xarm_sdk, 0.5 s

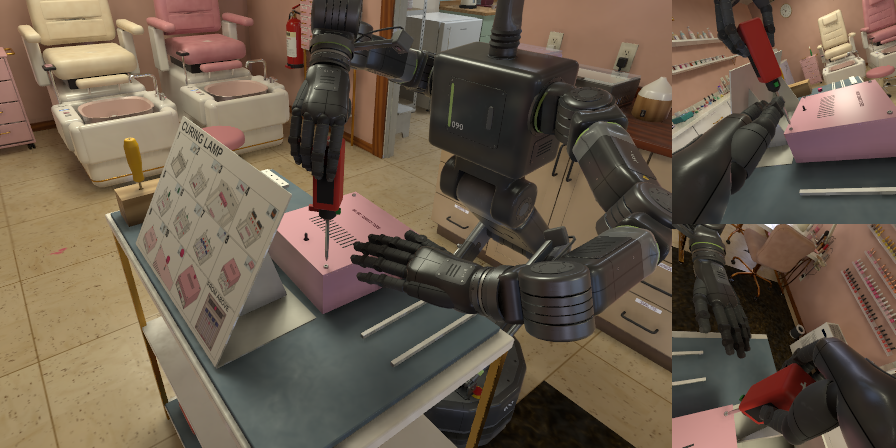R 609 130 301, 6 -3 -100, 67 74 2, 35, tips 23 24 124, 20 74 126, 3 73 126, -12 62 120, -28 67 109. L 566 294 148, -14 -50 -85, -38 82 -42, 30, tips 55 -104 74, 27 -144 97, 4 -154 102, -18 -145 98, -40 -122 85. Base. Camera 975 626 577, -52 -67 -53, -80 60 2
right.set_servo_cartesian([608.6, 129.5, 301.4, 179.1, 3.6, 137.7])
right.set_gripper_position(306)
right.move_thumb(22.9, 24.1, 123.9)
right.move_index(20.4, 74.3, 125.9)
right.move_middle(2.6, 72.9, 125.9)
right.move_ring(-12.4, 62.0, 120.1)
right.move_little(-28.1, 67.1, 109.1)
left.set_servo_cartesian([566.2, 294.4, 148.1, -153.6, -18.1, -163.9])
left.set_gripper_position(267)
left.move_thumb(55.1, -103.5, 74.3)
left.move_index(26.7, -143.7, 96.9)
left.move_middle(4.4, -153.7, 102.1)
left.move_ring(-17.9, -144.7, 97.6)
left.move_little(-39.9, -122.5, 85.5)
base.move(0.0, 0.0, 0.0)

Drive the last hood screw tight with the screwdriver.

right.set_servo_cartesian([608.2, 129.2, 302.8, 179.1, 3.6, 137.6])
right.set_gripper_position(182)
right.move_thumb(15.6, 62.0, 108.3)
right.move_index(19.9, 46.7, 117.3)
right.move_middle(4.0, 58.9, 121.2)
right.move_ring(-11.4, 59.1, 119.1)
right.move_little(-28.0, 67.5, 109.1)
left.set_servo_cartesian([565.9, 294.3, 148.1, -153.6, -18.1, -163.9])
left.move_thumb(55.2, -103.5, 74.3)
left.move_index(26.9, -143.0, 97.2)
left.move_middle(4.4, -153.8, 101.9)
left.move_ring(-17.9, -144.9, 97.2)
left.move_little(-39.6, -122.5, 85.3)
base.move(0.0, 0.1, 0.0)
